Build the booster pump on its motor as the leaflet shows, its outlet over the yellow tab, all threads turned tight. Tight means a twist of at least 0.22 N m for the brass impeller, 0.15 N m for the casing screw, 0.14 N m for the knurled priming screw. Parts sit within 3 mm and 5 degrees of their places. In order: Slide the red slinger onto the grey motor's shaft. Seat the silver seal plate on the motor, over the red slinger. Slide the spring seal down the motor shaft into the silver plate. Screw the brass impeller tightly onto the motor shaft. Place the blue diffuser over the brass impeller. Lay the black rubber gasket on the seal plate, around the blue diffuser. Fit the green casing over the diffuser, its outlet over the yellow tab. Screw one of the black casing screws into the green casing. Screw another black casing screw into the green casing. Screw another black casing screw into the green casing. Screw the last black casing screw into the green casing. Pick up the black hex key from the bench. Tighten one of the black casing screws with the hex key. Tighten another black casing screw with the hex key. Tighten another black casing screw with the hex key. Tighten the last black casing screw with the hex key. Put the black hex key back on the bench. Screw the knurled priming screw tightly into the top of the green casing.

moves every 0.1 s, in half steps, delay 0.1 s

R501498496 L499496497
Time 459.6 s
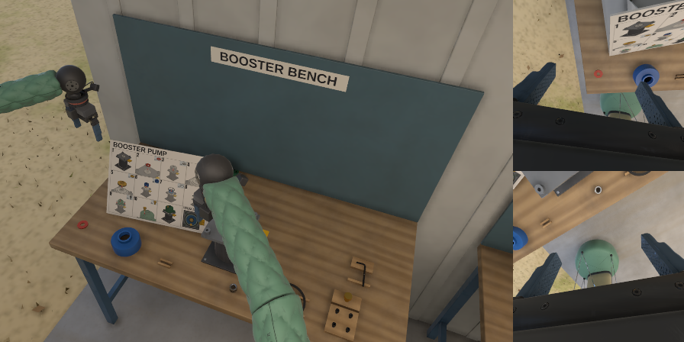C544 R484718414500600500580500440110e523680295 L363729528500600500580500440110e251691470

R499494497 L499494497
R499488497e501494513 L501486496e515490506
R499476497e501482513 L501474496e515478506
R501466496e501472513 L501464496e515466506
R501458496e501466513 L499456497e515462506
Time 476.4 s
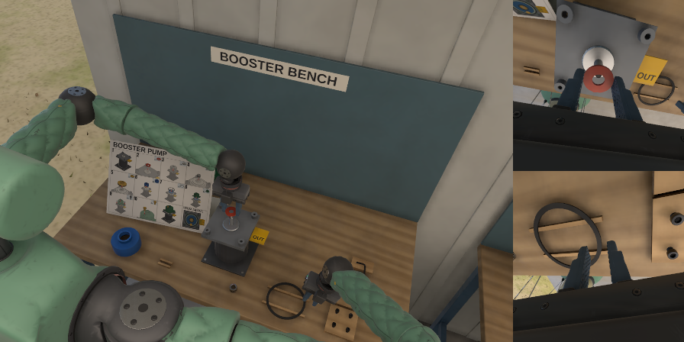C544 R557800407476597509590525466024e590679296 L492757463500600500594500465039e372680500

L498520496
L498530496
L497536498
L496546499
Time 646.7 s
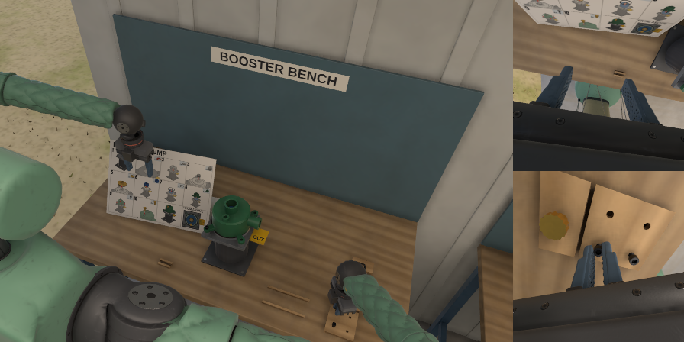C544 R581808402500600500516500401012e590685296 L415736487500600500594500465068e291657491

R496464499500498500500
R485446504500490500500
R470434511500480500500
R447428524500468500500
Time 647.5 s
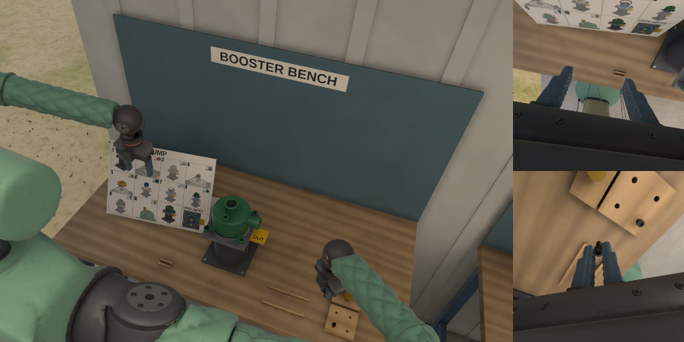C544 R567789409500600500546500411012e590683295 L415736487500600500594500465068e291657491

R417434540500448500500
R417434540500448500500
R414434540500448500500e511508566
R414434540500448500500
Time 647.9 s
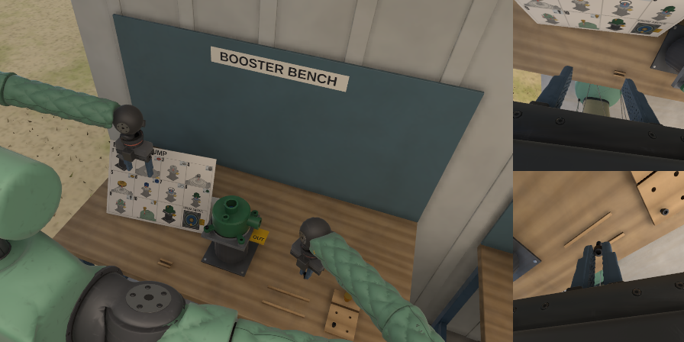C544 R550775418500600500576500435012e591685303 L415736487500600500594500465068e291657491

R417434540500448500500
R414434540500448500500
R414434540500448500500
R417436540500448500500
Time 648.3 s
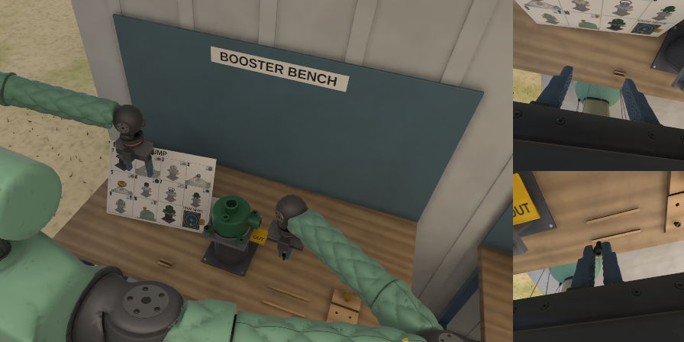C544 R532762426500600500595500468012e593686317 L415736487500600500594500465068e291657491

R417436540500448500500
R417436540500448500500
R415438539500448500500e490500607
R422456536500454500500e487500600
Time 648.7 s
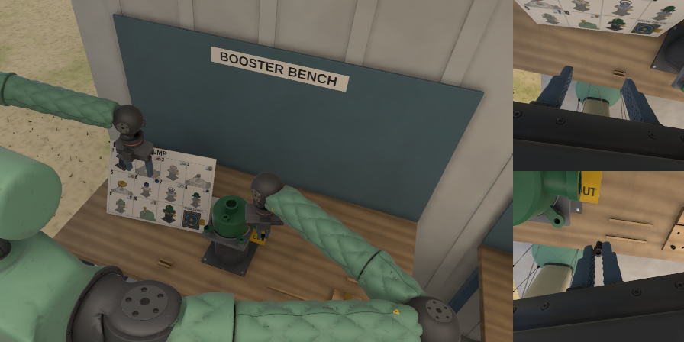C544 R515749435500600500600500506012e592687335 L415736487500600500594500465068e291657491

R432480531500458500500e485506589
R455528520500468500500e487520561
R473566511500480500500
R489568502500490500500
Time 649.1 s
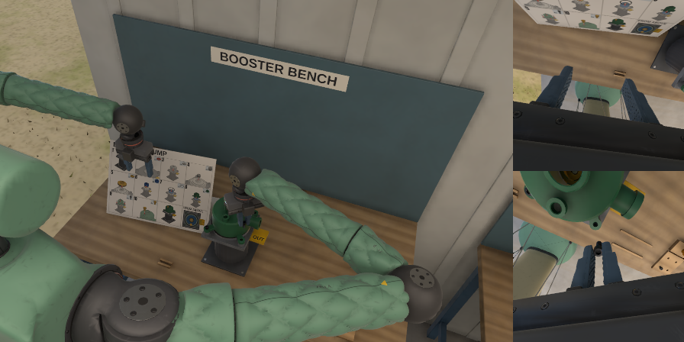C544 R502746442500600500594500535012e590688352 L415736487500600500593500464068e291656491

R496548499
R499524497502498501500
hold
hold
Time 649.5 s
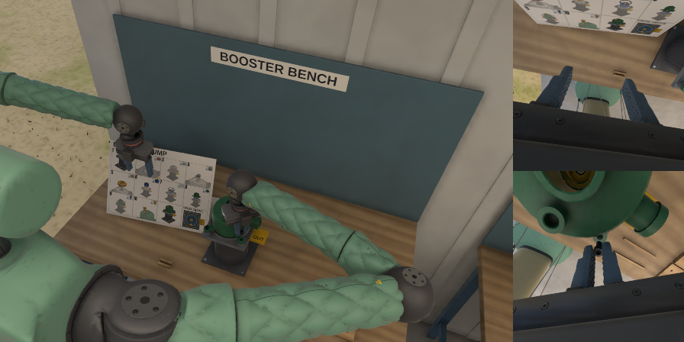C544 R500757442500600500592500540012e589693353 L415736487500600500593500465068e291656491

hold
R499504502
R501512503
R502518501
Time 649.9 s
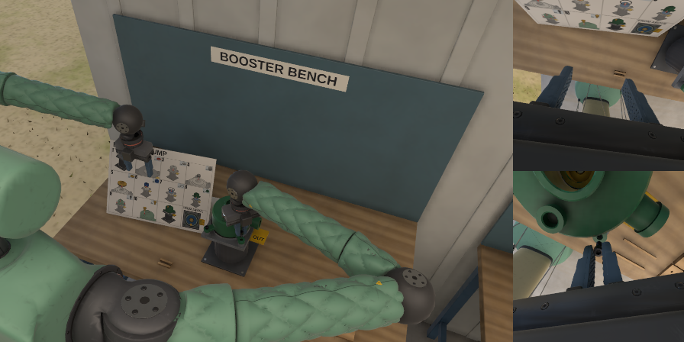C544 R500758442500600500592500540012e589693353 L415736487500600500594500465068e291656491

R500520500499500497500
R498520499
R497520501
R497516501
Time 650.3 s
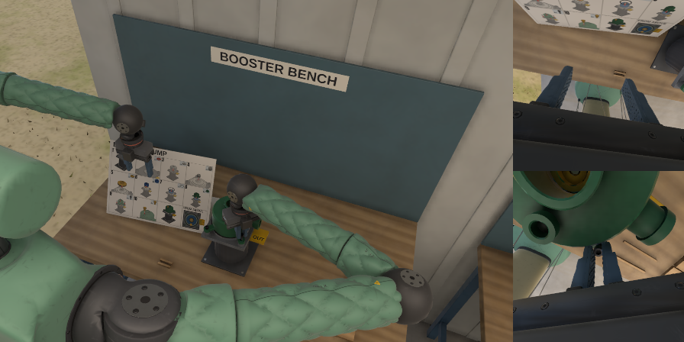C544 R501763443501600500592499540012e588695353 L415736487500600500594500465068e291656491

R498512499
hold
hold
hold
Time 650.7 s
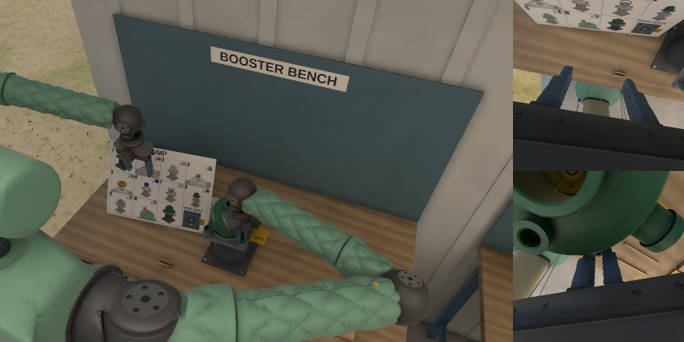C544 R501766443501600500592499540012e588696353 L415736487500600500594500465068e291656491

R498500499
R498502499500508500500
R498500499500546500500
R498500499502588501500e495510507
R498500499502610501500
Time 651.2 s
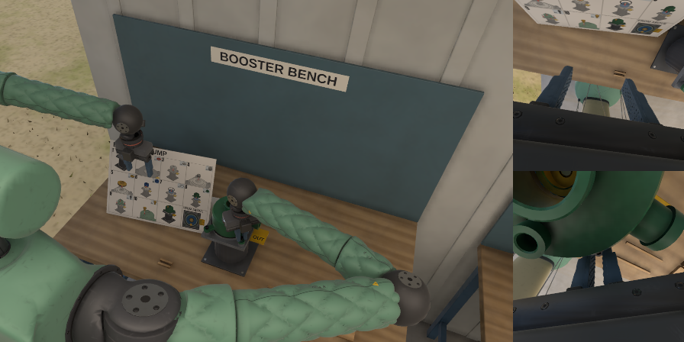C544 R501766443501600500596500528012e588697353 L415736487500600500594500465068e291656491

R498500499500614500500
R498500499500618500500
R498500499501614498500
R498500499501616498500
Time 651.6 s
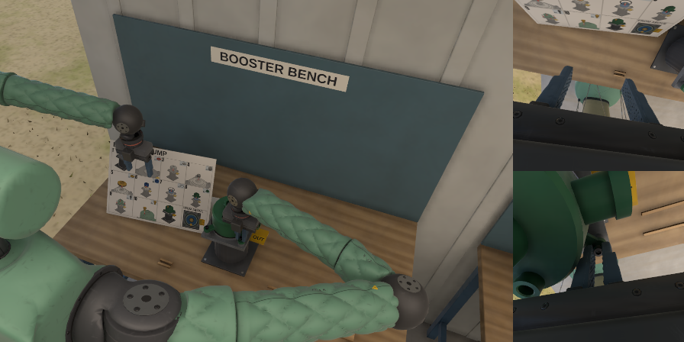C544 R501766443500600500587500450012e588700352 L415736487500600500594500465068e291656491

R498500499500616500500e495514507
R498500499500618500500
R498500499500614500500
R498500499501614498500
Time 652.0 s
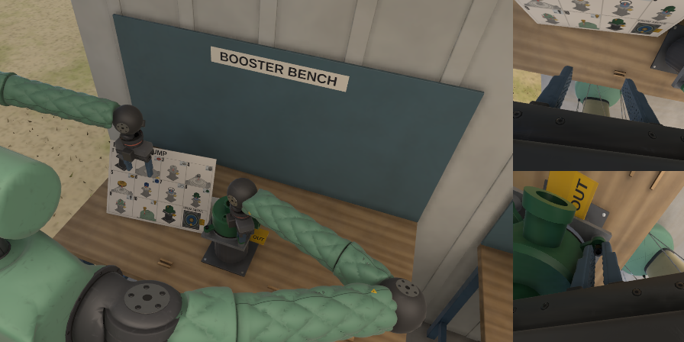C544 R501766443500600500521500402012e587703352 L415736487500600500594500465068e291657491

R498500499501616498500
R498500499500616500500
R498500499502618501500e493518503
R498500499501616498500
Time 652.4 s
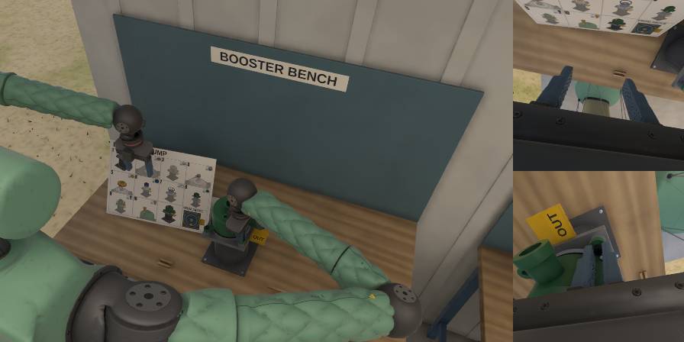C544 R501766443500600500443500418012e586707351 L415736487500600500594500465068e291657491

R498500499501616498500
R498500499501614498500
R498500499502614501500e493518503
R498500499500612500500
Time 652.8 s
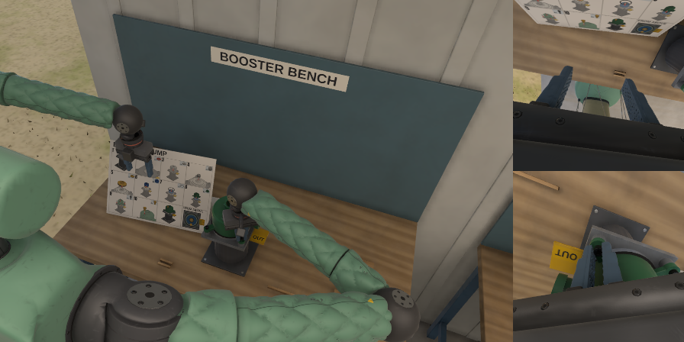C544 R501766443501600500401501489012e586711350 L415736487500600500594500465068e291656491

R498500499500612500500
R497500501503614502500
R497500501508616503500
R498500499508614506500e496520485
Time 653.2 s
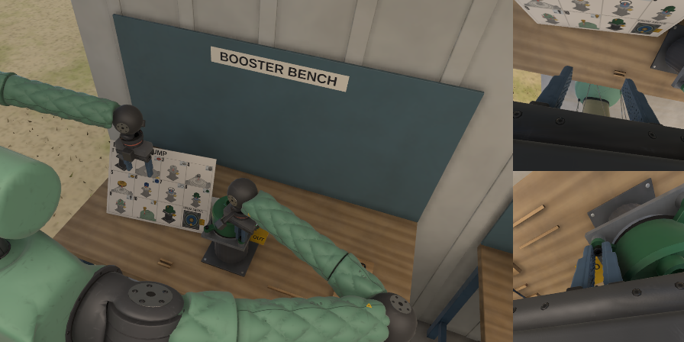C544 R501766443500600500424499565012e585714349 L415736487500600500593500465068e291656491

R498500499509614508500
R497498501506614512500
R497498501506606512500
R497498501504568508500
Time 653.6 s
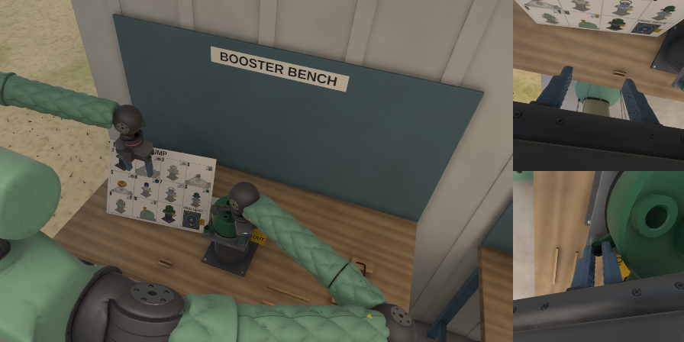C544 R501766443497600507497493600012e584718344 L415736487500600500594500465068e291657491

R497498501502526504500
hold
hold
R497498501501500498510
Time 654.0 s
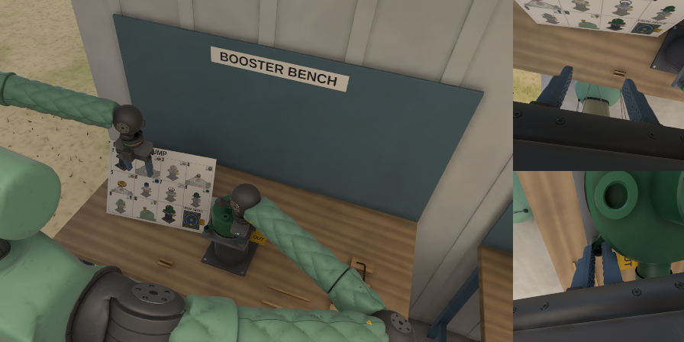C544 R501766443496599509528492596012e584720342 L415736487500600500594500465068e291657491

R497498501501500498506
hold
hold
R497498498500490500500
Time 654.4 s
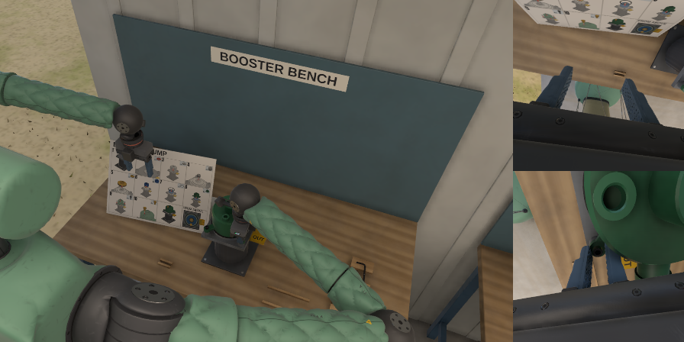C544 R501766443496599509528492596018e584720342 L415736487500600500594500465068e291657491

R497498498502454497500e503488509
R498496499503414492500
R498496499505394489500
R498498499505392489500
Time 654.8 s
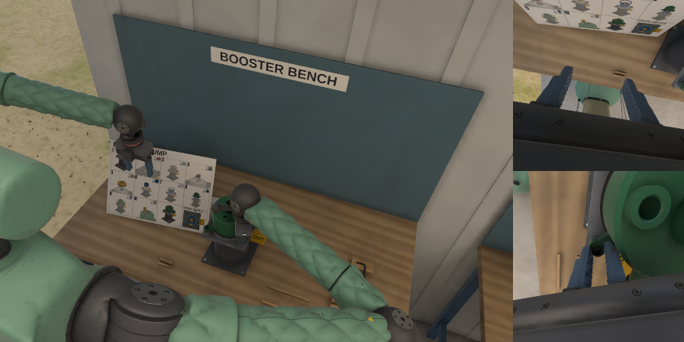C544 R501766443496599509487490599018e585717342 L415736487500600500594500465068e291657491

R498496499505390489500e505480511
R498496499505390489500
R498496499505390489500
R497498498502390489500
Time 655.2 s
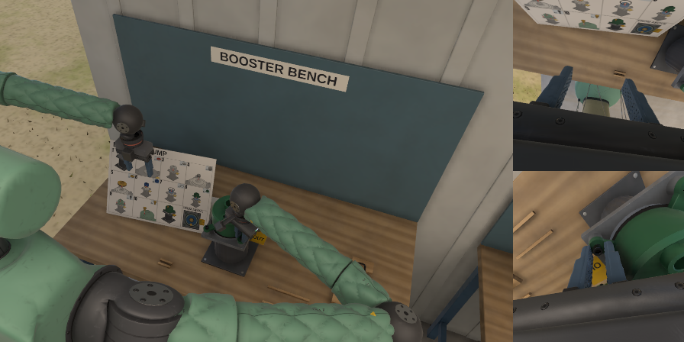C544 R501766443496599510420491560018e586713343 L415736487500600500594500465068e291656491

R498496499503388488500
R498498499505388489500e504480512
R498496499504390491500
R497496498504390491500
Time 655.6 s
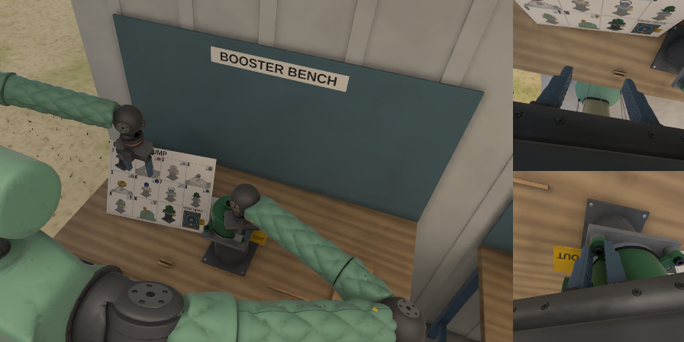C544 R501767443496599510402498483018e587710344 L415736487500600500594500465068e291656491

R497496498504390491500
R498496499505390489500
R498498499505390489500e503482514
R498498499505388489500
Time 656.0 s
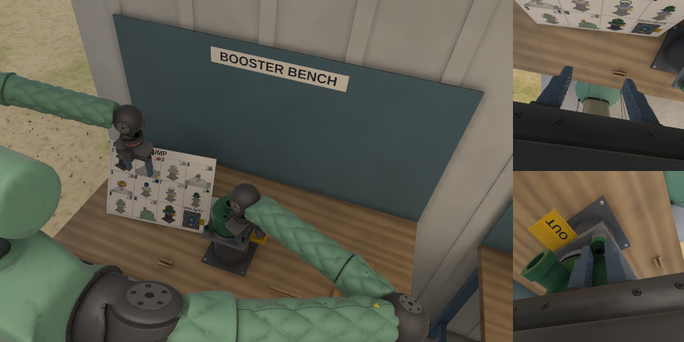C544 R501766443496599510444506418018e588706345 L415736487500600500594500465068e291656491

R498496499505390489500
R498496496502390489500
R498496496503388488500
R498496499505388489500e501484513
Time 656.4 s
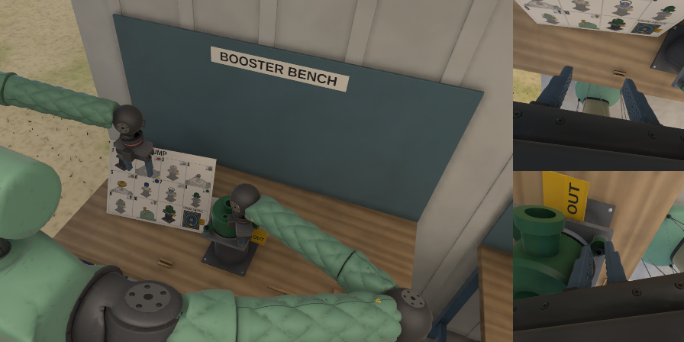C544 R501766443496599509521510403018e589703346 L415736487500600500594500465068e291657491

R498498499504390491500
R497496501504392491500
R498498499503390488500
R498496499505390489500
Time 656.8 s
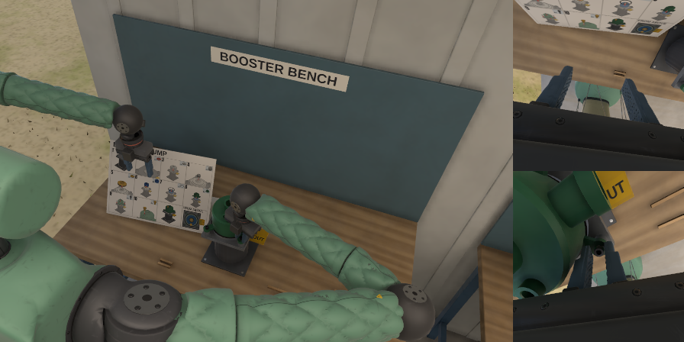C544 R501766443496599510584509447018e589699347 L415736487500600500594500465068e291656491

R498496499505388489500e501484513
R497498498504394491500
R497496498503432492500
hold
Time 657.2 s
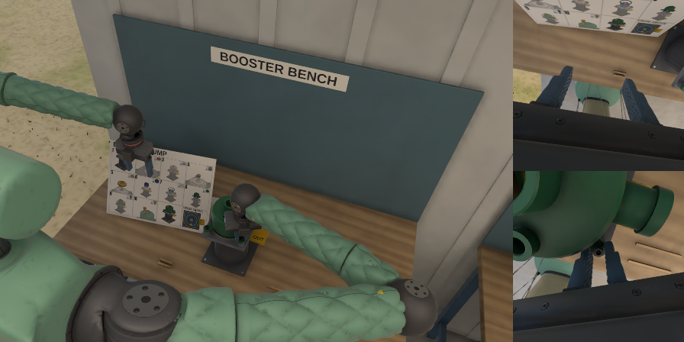C544 R501766443496599510598502520018e590696347 L415736487500600500594500465068e291657491

hold
R498498499500500500482
hold
hold
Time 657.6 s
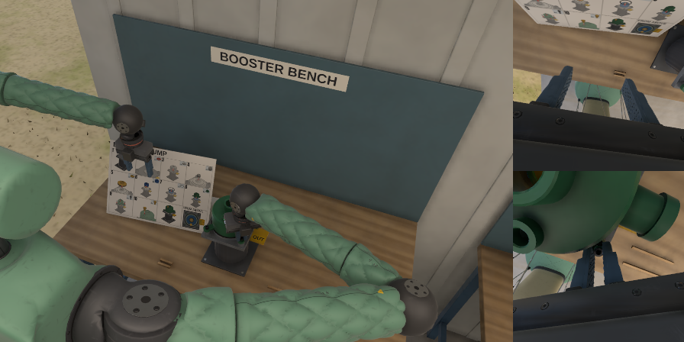C544 R501766443496599510597501525012e590696348 L415736487500600500594500465068e291657491

hold
R498498499499508502500
R498498499498544503500
R498498499497584508500
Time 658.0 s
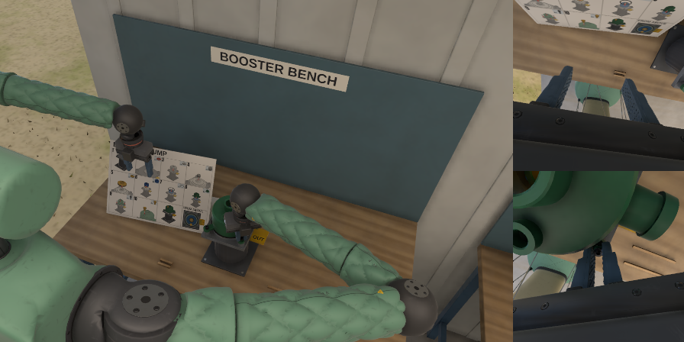C544 R501766443496599510598502519012e590696348 L415736487500600500594500465068e291657491

R498498499496606509500e497516505
R498498499497612512500
R498498499497612512500
R497498498497610512500
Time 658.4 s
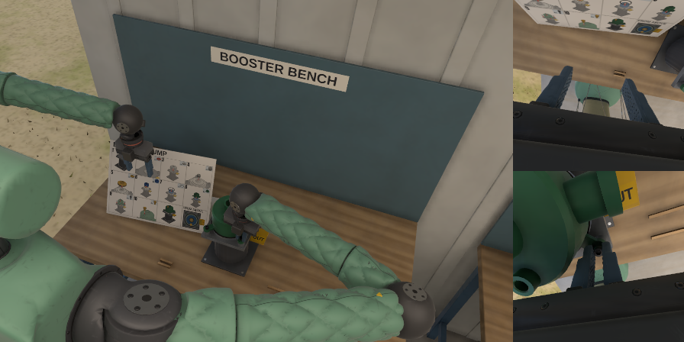C544 R501766443497599509584508446012e589698347 L415736487500600500594500465068e291656491

R497498498497610512500e495516504
R496498499498610511500
R496498499498610511500
R496498499497608512500
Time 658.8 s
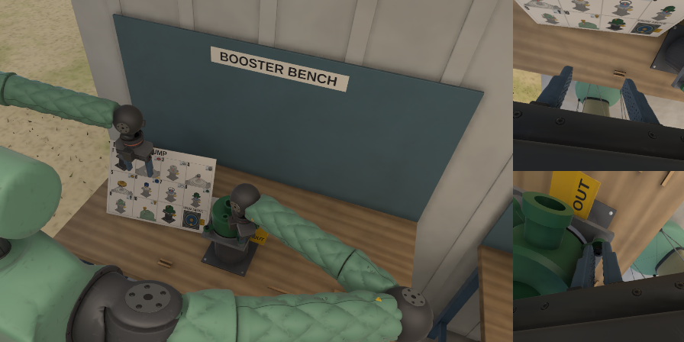C544 R501766443497600509520510403012e589702346 L415736487500600500594500465068e291656491

R496498499497612512500e495516504
R497498501496610509500
R497498501496612509500
R497498501498610511500
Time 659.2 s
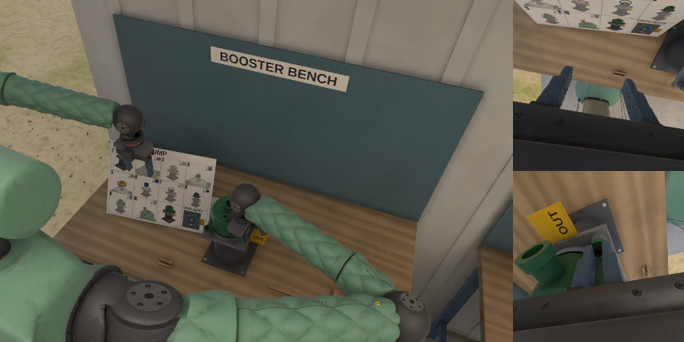C544 R501766443497600509443505418012e588705345 L415736487500600500594500465068e291656491

R497498501498610511500e495518504
R497498501498610511500
R497498501498610511500
R497498501497612512500
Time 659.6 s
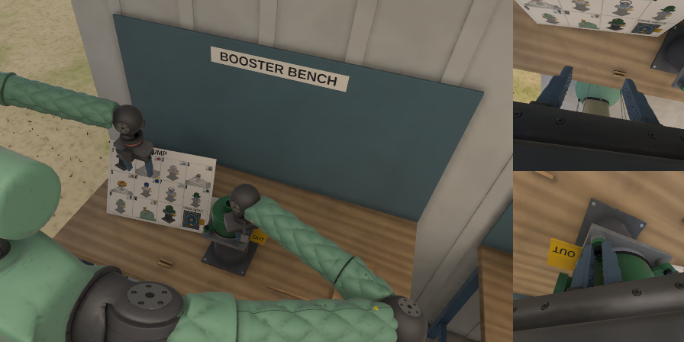C544 R501766443496599510401498484012e587708344 L415736487500600500594500465068e291657491

R497498501497608512500
R497498501495612511500e493520507
R499498502496612509500
R499498502498612511500
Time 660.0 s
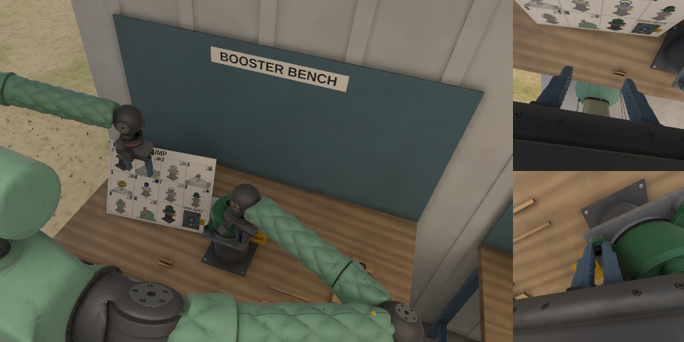C544 R501766443496600509420492560012e586712343 L415736487500600500594500465068e291656491

R499498502498610511500
R499498502498612511500e492520504
R499498502498612511500
R497498501498604511500
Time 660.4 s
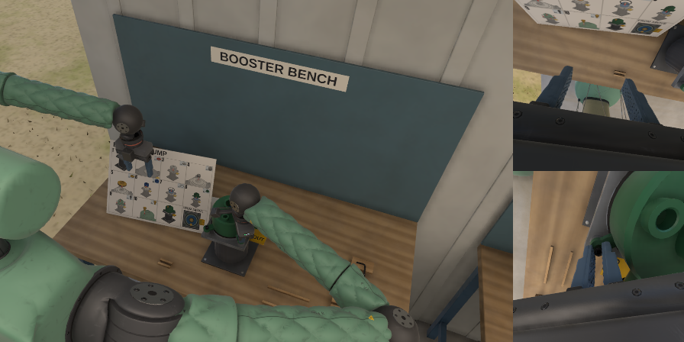C544 R501766443496599509488490599011e585716343 L415736487500600500594500465068e291656491

R498498499498568506500
hold
hold
hold
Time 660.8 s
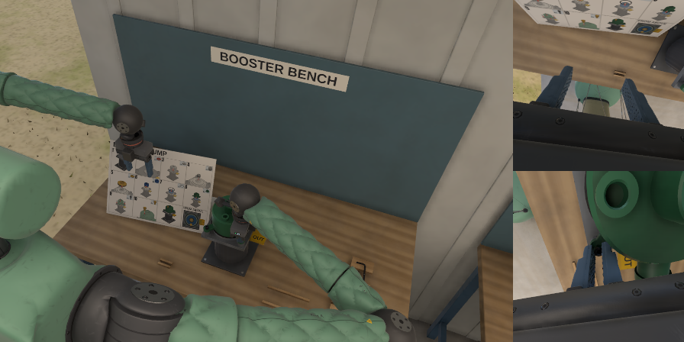C544 R501766443496599509528492596011e584719342 L415736487500600500594500465068e291656491

R498498499500500500510
R498498499500500500506
hold
hold
R498498499
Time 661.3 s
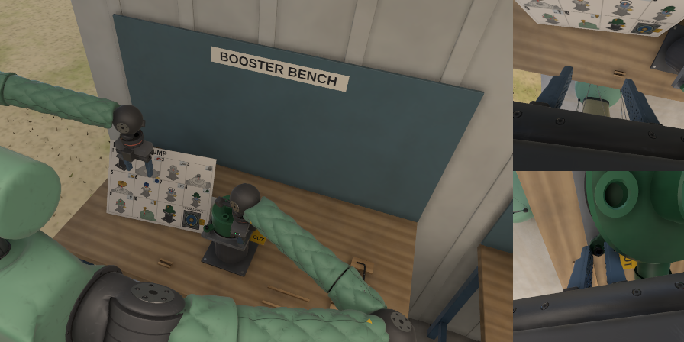C544 R501766443496599509528492596017e584719342 L415736487500600500594500465068e291656491

hold
R498498499501476498500
R498498499503434492500
R498496499504402491500
R497496501505390489500e505478513
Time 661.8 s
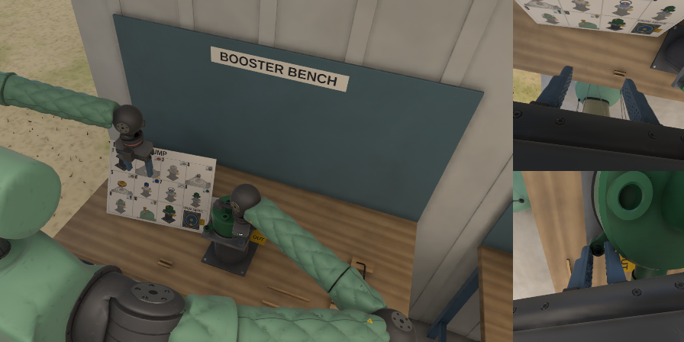C544 R501767443496599509507491599017e584718342 L415736487500600500594500465068e291656491

R498496499505388489500
R498496499505388489500
R498498496504388491500
R498496499505388489500
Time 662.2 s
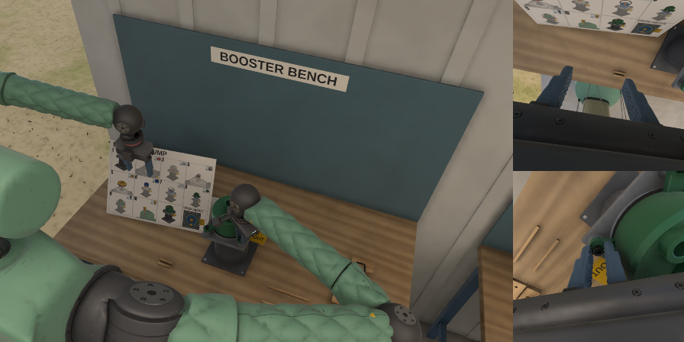C544 R501767443496599510434490574017e586714343 L415736487500600500594500465068e291656491

R498496499505390489500e503484514
R498496499505388489500
R498498499503388488500
R497498498504390491500e503482514
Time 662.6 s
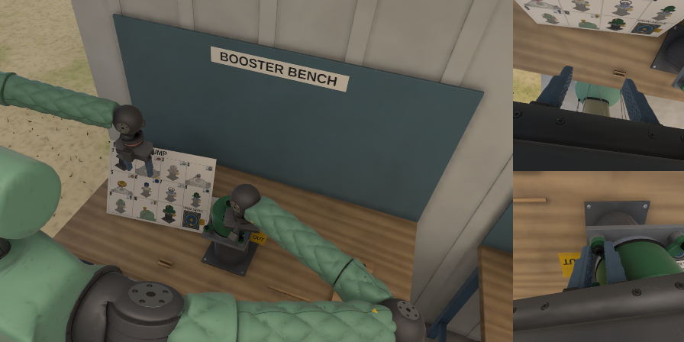C544 R501766443496599510400496503017e587710344 L415736487500600500594500465068e291656491

R496498499504390491500
R498496499505390489500
R498496499505390489500
R498496499504390491500
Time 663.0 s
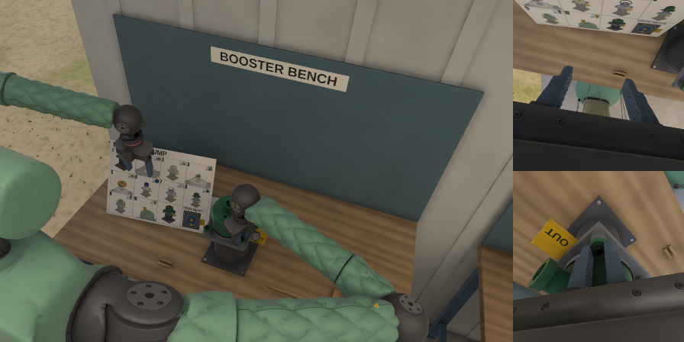C544 R501767443496599510429504430017e588706345 L415736487500600500594500465068e291656491

R497498498502390489500e503484514
R498498499505392489500
R498496499505390489500
R498496499505390489500
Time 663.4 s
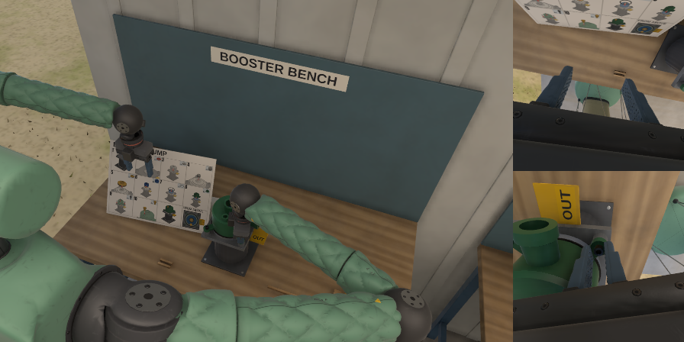C544 R501767443496599510501510400017e588702346 L415736487500600500594500465068e291656491

R498496499505388489500
R498498499503388488500e501484516
R498496499503390488500
R497496498502390489500
